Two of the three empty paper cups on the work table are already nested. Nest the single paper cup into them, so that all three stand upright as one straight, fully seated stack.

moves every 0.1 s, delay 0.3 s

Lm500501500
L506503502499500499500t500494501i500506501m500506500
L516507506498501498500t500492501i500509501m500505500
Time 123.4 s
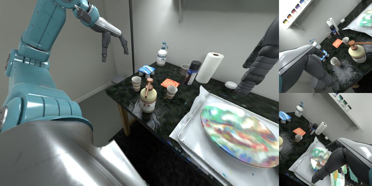C544 R549522290500600500572500569096t515488623i521606624m504606625e581485219 L473540356500600500427500431096t515512623i521394624m504394625e402539328

L529512510496502497500t500488503i500508502m500505500
L540517514494503495500t500497500i500501500
L546520516493503494500t500498500i500502500m500505500
L548522516493502494500t500490501i500507501
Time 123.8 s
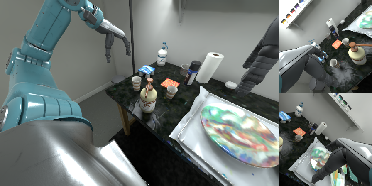C544 R549522290500600500572500569096t515488623i521606624m504606625e581485219 L478542358502600498427500432090t515505624i521402626m504399625e403539328

L548523515493503494500t500501499i500500499m500502500
L548523515493503493500t500495500i500502500m500502500
L548524515493503493500t500487500i500508500m500506500
L547525514493503493500t500503499i500499499m500501500e530488514
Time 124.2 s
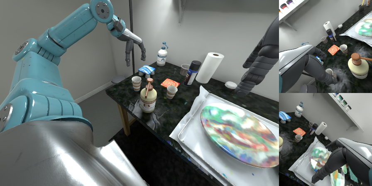C544 R549522290500600500572500569096t515488623i521606624m504606625e581485219 L497551364509599487424498435078t515498626i521407626m504404625e410534334

L547526512494502494500i500496499e532486513
L546527511494502494500m500497500e534487512
L546530509493503493500e539490512
L545532508493503493500t500502500e541492510
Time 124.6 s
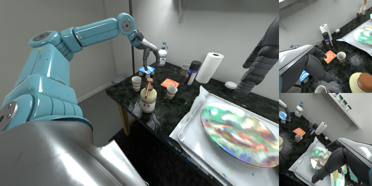C544 R549523290500600500572500569096t515488623i521606624m504606625e581485219 L518562369516596475421498439073t515495625i521409626m504406625e422529341

L540533505494502494500e539497509
L534533500494502494500e534504507
L524529497495502495500e525508505
L515522496497501496500e514508503
